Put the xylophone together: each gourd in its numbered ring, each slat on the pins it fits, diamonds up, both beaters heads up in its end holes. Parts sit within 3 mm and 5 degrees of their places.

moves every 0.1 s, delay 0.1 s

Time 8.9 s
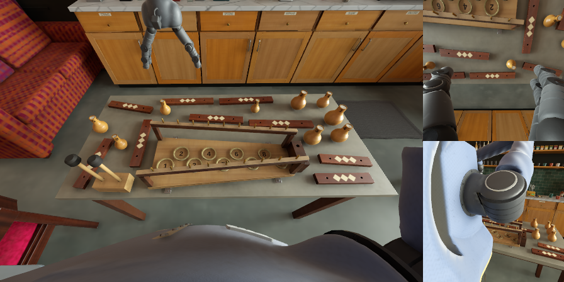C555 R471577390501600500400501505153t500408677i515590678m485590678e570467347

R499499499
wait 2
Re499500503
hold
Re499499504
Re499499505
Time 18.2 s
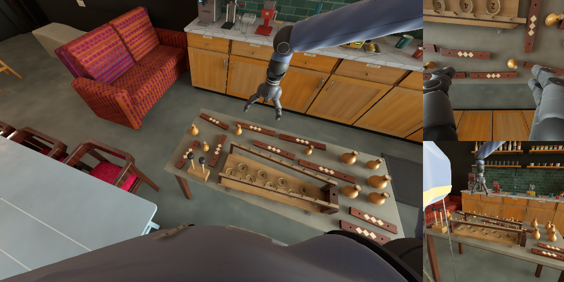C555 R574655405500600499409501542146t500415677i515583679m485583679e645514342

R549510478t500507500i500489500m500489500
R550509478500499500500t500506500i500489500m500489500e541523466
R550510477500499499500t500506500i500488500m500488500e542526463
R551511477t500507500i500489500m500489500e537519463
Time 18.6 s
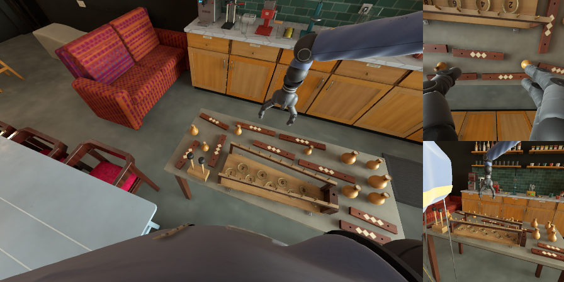C555 R595660397500600499409500541119t500426677i515568678m485568678e666527325

R552510477t500507500i500489500m500489500e532511463
R552510477t500508500i500488500m500488500
R551510477500499500500t500508500i500488500m500488500e532523458
R552510477t500509500i500488500m500488500e531523456
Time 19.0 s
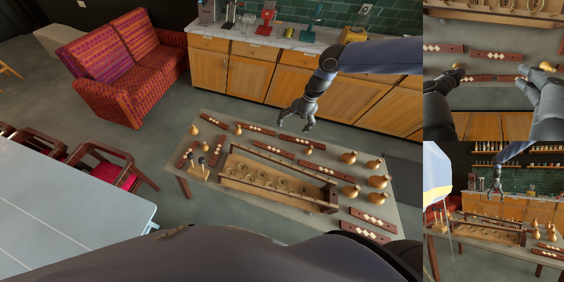C555 R617664388500600499409500541096t500435677i515554678m485554678e680533308

R553510476t500509500i500488500m500488500
R552509477500500499500t500510500i500488500m500488500
R551510477t500509500i500490500m500490500
R551510478t500511500i500495500m500495500
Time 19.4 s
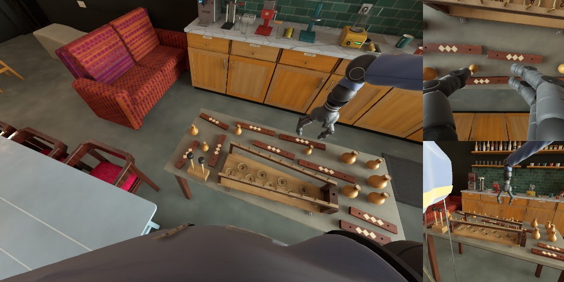C555 R636669379499600499408500540074t500445677i515541678m485541678e688538295

R551510477t500511500i500496500m500496500e518519459
R552510477500499499500t500512500e516517460
R553510476t500502499i500497499m500497499e513511463
R552510477t500507498i500493498m500493498
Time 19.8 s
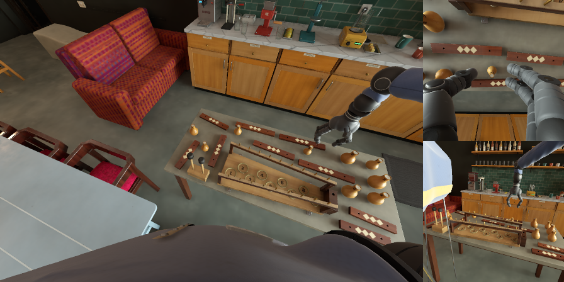C555 R658674370499600499408500540055t500458677i515535678m485535678e695545278

R551509477t500503500i500499500m500499500
R551510477501500499500t500509499i500496500m500496500
R552510477t500501501i500504501m500504501
R552510477
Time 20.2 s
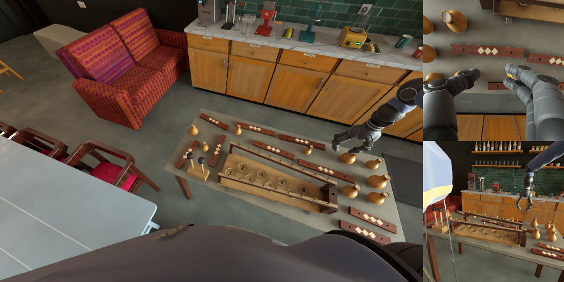C555 R683680360500600500408500539043t500466676i515531678m485531678e700549260

R552509477500499499500
R552510476
R551509476
R551509477
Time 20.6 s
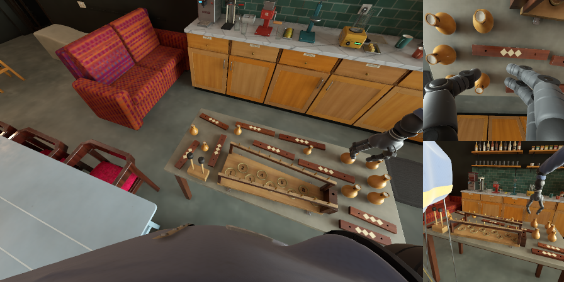C555 R705684351499600500408500538048t500464677i515534678m485534678e701552251

R552509477
R551510477501499499500
R551509477
R550510477
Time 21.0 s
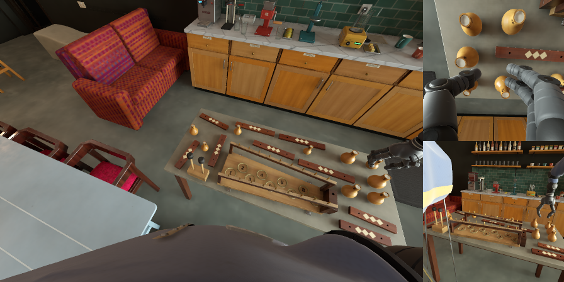C555 R727689342499600500407499537048t500464677i515535678m485535678e701554246

R544512481500500499500
R534516484
R519517490
R508515495
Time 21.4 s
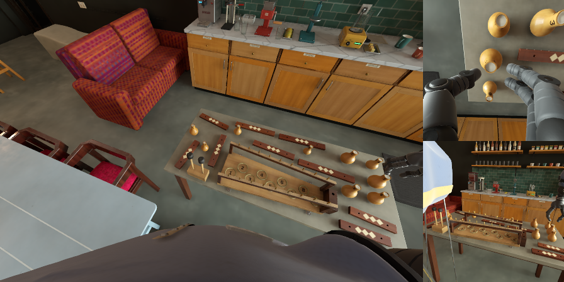C555 R743695336499600500407499537048t500464677i515535678m485535678e701555248

R500508499
R499501499
hold
hold
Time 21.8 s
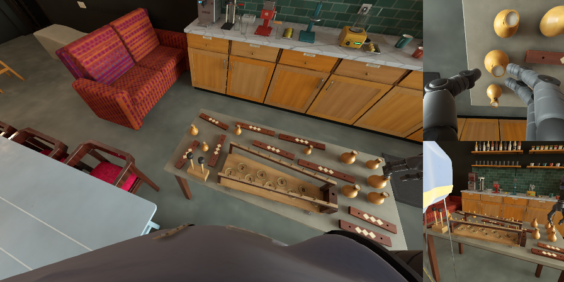C555 R745699334500600500407500537048t500464677i515535678m485535678e701556249

hold
hold
R498497499
R497496499
hold
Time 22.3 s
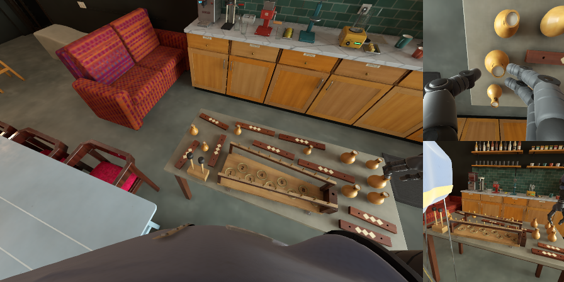C555 R745699334500600500407500537048t500464677i515535678m485535678e701556249

hold
R498498499
hold
R498499500
R496502502
R494506503
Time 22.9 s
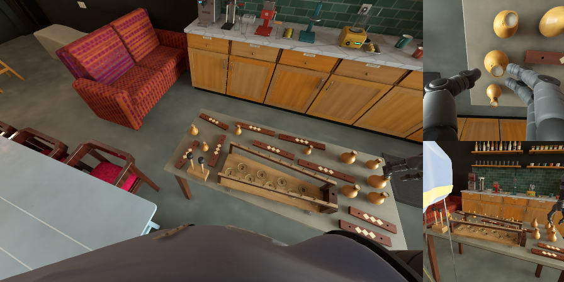C555 R744699335500600500407500537048t500464677i515535678m485535678e701556250

R495514502
R498518500
R499517499
R499511499
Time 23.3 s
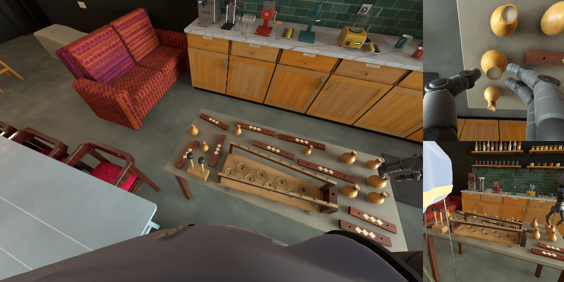C555 R743705336500600500407500537048t500464677i515535678m485535678e700557253

R498504498
hold
hold
R499498499
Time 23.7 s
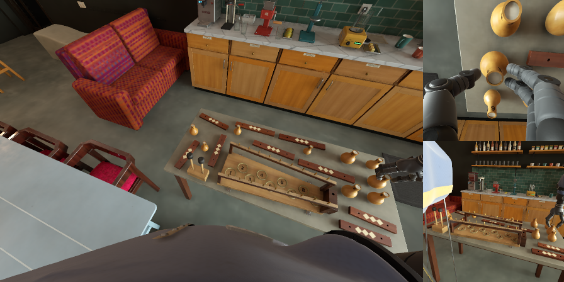C555 R743708335500600500407500537048t500464677i515535678m485535678e700558254

Rt500506500i500495500m500495500
R499499499
R499499499i500495500m500495500
Rt500506500i500495500m500495500
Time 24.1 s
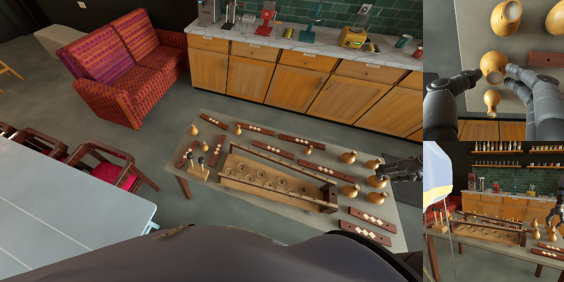C555 R743709336500600500407500537040t500469677i515531678m485531678e700558255

Rt500505500i500495500m500495500
Rt500505500i500495500m500495500
Rt500505500i500495500m500495500
Rt500505500i500495500m500495500
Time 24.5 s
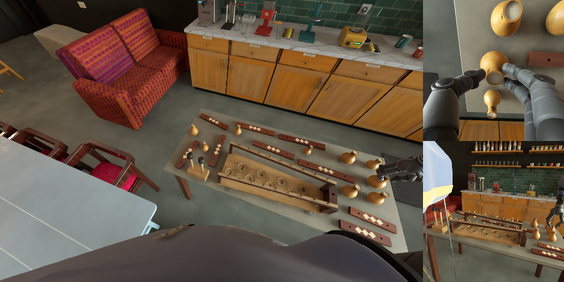C555 R743709336500600500407500537030t500474677i515526678m485526678e700558255

Rt500505500i500495500m500495500
Rt500502500i500499500m500499500
Rt500506498i500497499m500496499
Rt500510496i500493497m500493497
Rt500513495i500491497m500490497
Rt500512495
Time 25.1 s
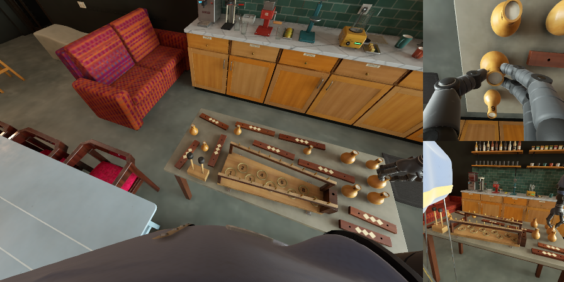C555 R743709336500600500407500537022t500478677i515522678m485523678e700558255

R499496499t500512496i500491498m500490497
R498488499i500491497
R497477499
R495463499
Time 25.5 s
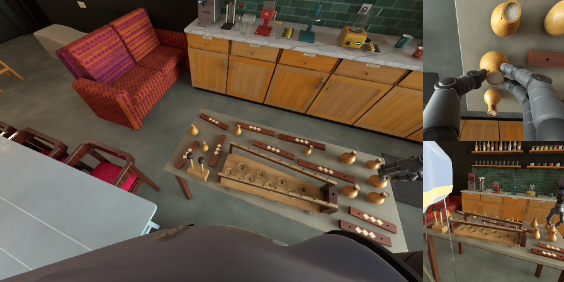C555 R743705335500600500407500537022t500478677i515522678m485523678e700557252

R492453499
R487446499
R480446500
R472448502
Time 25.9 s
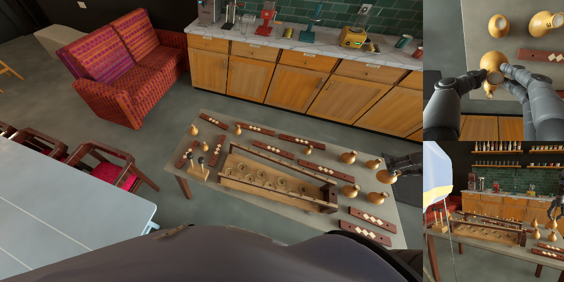C555 R738684336501600501407500537022t500478677i515522678m485523678e701554240

R464453502
R457461502
R451467503
R447475503
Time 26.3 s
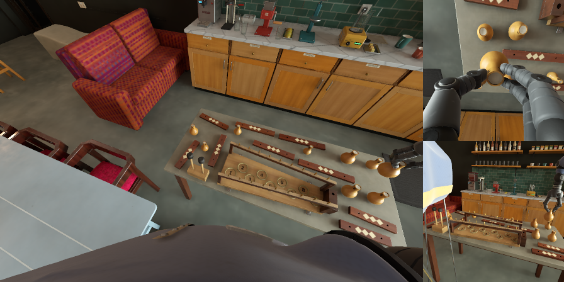C555 R722668337501600501407501537022t500478677i515522678m485523678e702554233

R444481503
R442488504
R441492504
R441495504
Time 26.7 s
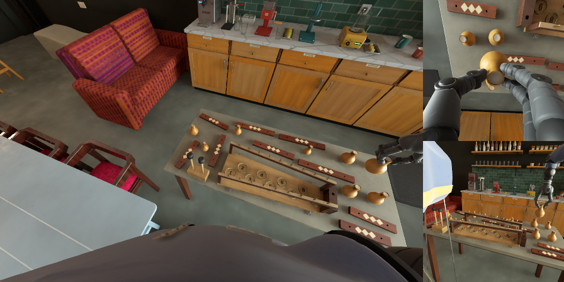C555 R700663339501600501407501537022t500478677i515522678m485523678e702553233

R439496503
R440496503
R441496503
R441497504
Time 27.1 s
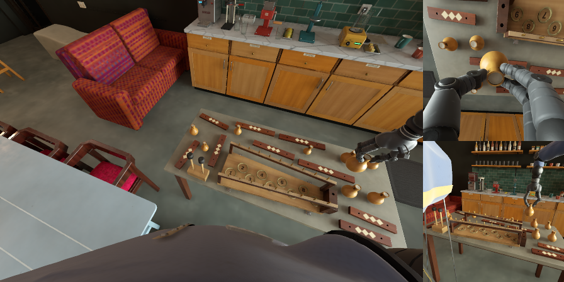C555 R679661340501600501407501537022t500478677i515522678m485523678e702553236

R440497504
R441496504
R440496503
R440496503
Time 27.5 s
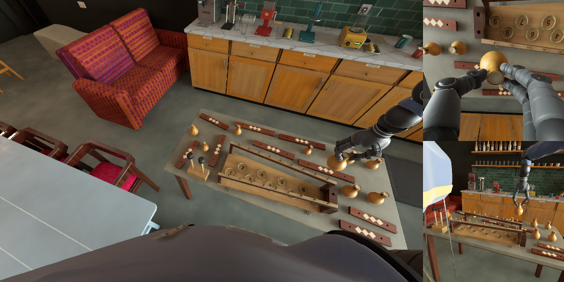C555 R655661342501600500407501537022t500478677i515522678m485523678e702552246

R440496503500499501500
R442496504
R441496504
R441496503
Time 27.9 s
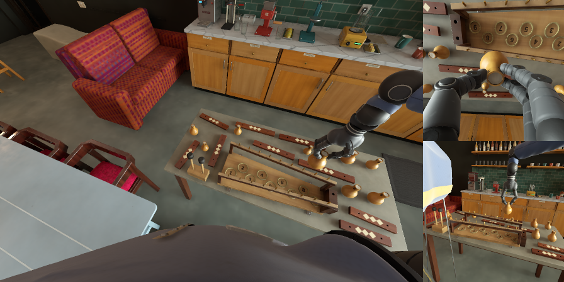C555 R628659344501600501407501537022t500478677i515522678m485523678e699553267

R441496503
R440496503
R441496503
R441496503
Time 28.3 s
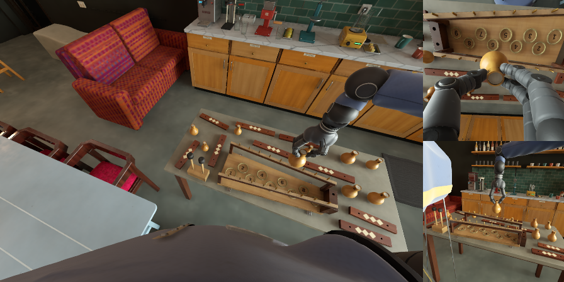C555 R607659345501600501407501537022t500478677i515522678m485523678e694555283

R441496503
R441496503499500501500
R441496503
R441496503
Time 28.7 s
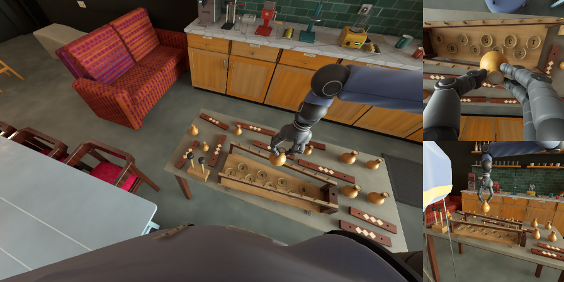C555 R583657346500600500407500537022t500478677i515522678m485523678e683557306

R442497503
R441498503
R442502502
R444511502
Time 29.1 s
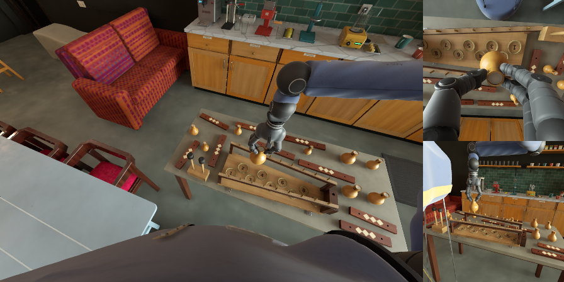C555 R559657348501600500407501537022t500478677i515522678m485523678e665556330

R449521502
R456533502
R466541501
R479545500e468461525
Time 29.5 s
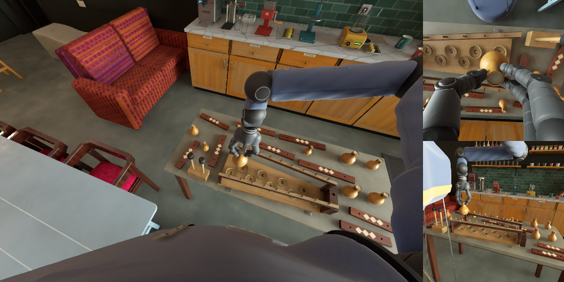C555 R540668349501600499407501537022t500478677i515522678m485523678e646563347

R488542499e463427528
R495534501m500489496
R499526501501500501500e495488504
Re512514493
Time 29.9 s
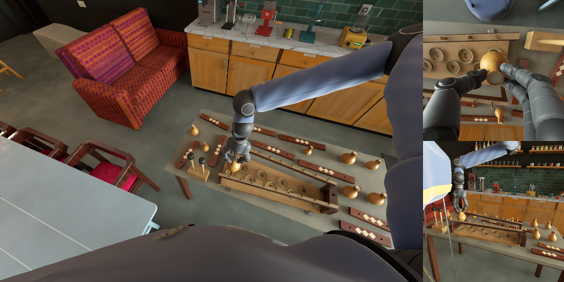C555 R536685349501600500407501536022t500478677i515522678m485523678e632552357

R503501499
hold
hold
hold
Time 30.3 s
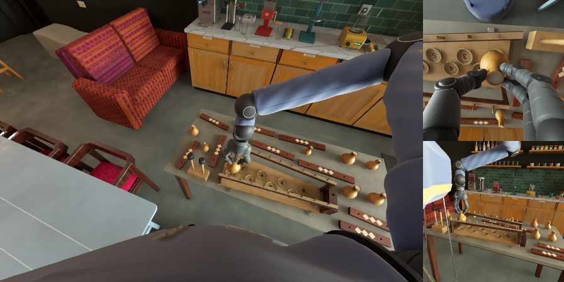C555 R536686349500600500407500537022t500478677i515522678m485523678e633555356

hold
hold
R499498498
hold
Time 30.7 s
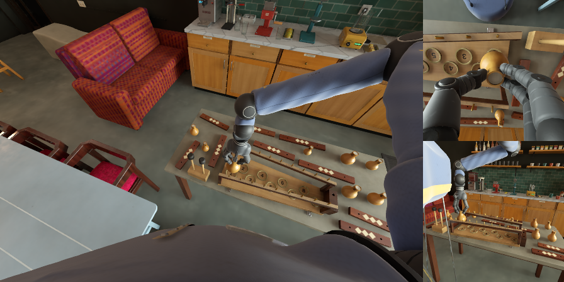C555 R536686349500600500407500536022t500478677i515522678m485523678e634555356

hold
R498506500
R498514500
R498524500
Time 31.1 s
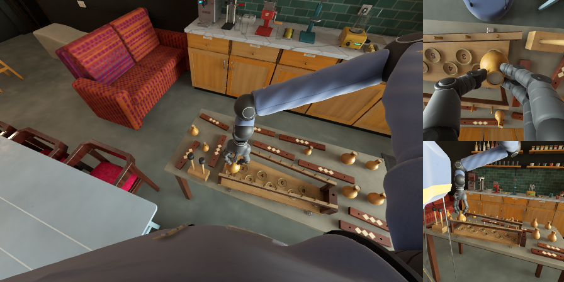C555 R536688349500600500407500536022t500478677i515522678m485523678e633556356

R499529500
R499530499e501522498
R499524499e500517498
R499517499e501512498
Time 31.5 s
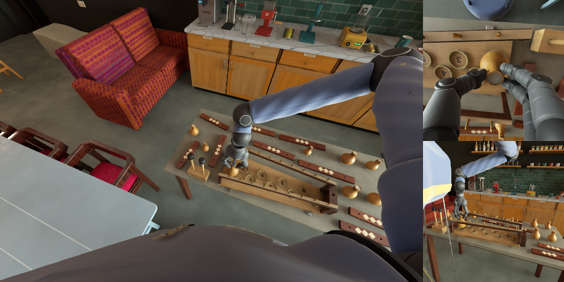C555 R535701349500600500407500536022t500478677i515522678m485523678e631566356

R499510499
R499504499
hold
R500499499
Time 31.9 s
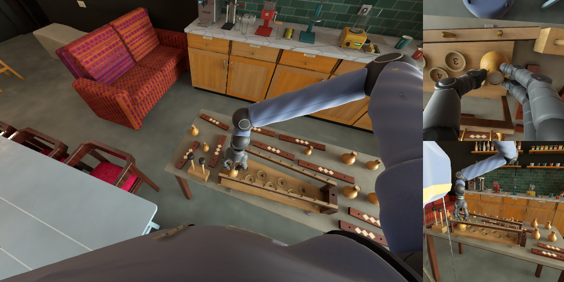C555 R535704349500600500407500536022t500478677i515522678m485523678e631568356

hold
R499499499
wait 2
R500500499
hold
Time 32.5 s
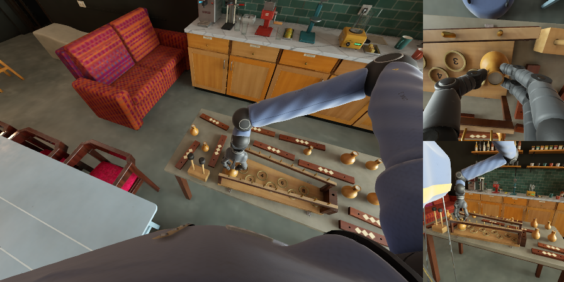C555 R536704349500600500407500536022t500478677i515522678m485523678e632569356

hold
hold
R499500499500499500500t500506498i500496499m500495499
R499500499500498500500t500499500i500499500m500499500
Rt500498500i500501500m500501500
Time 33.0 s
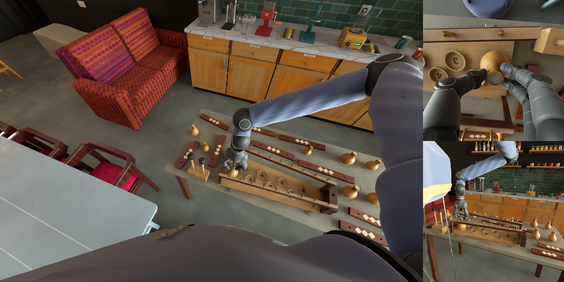C555 R536704349500600500407500535022t500478677i515522678m485523678e632569356

Rt500497500i500503500m500503500
R500500499t500497500i500504500m500504500
Rt500492500i500508500m500508500
Rt500492500i500508500m500508500
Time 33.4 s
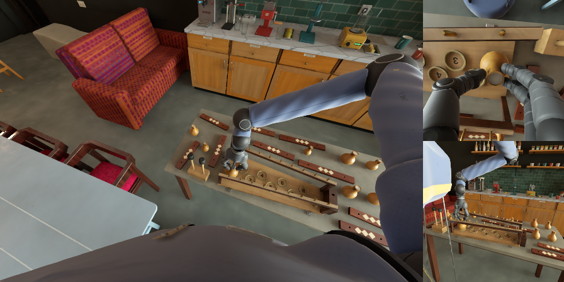C555 R536705349500600500406500535030t500474677i515525678m485526678e632569355

Rm500504500
hold
R499497499t500497500i500502500m500501500
R499490499
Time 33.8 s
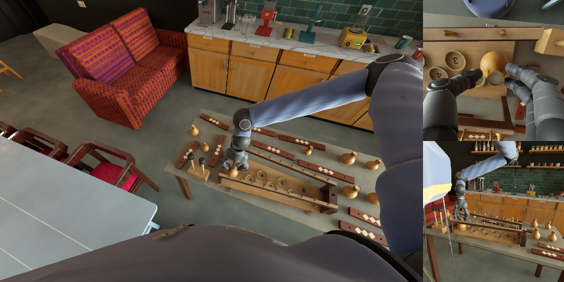C555 R536704349500600500406500535044t500466677i515532678m485532678e632569355

R499480499
R499466499m500501500e505475500
R500455499
R506450501
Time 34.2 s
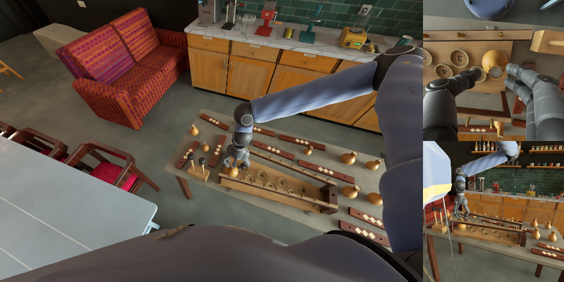C555 R536695349499600500406499535046t500465677i515533678m485533678e633563355

R516453501
R532466503e536473477
R545481505e545481468
R554494506e550492461
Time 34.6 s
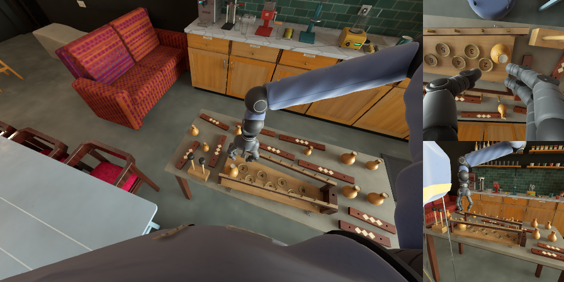C555 R549678351500600500406499535046t500465677i515533678m485533678e647548347

R556501507e551499457
R558504506500500499500e547500456
R557505506e544500455
R556506505e542503453
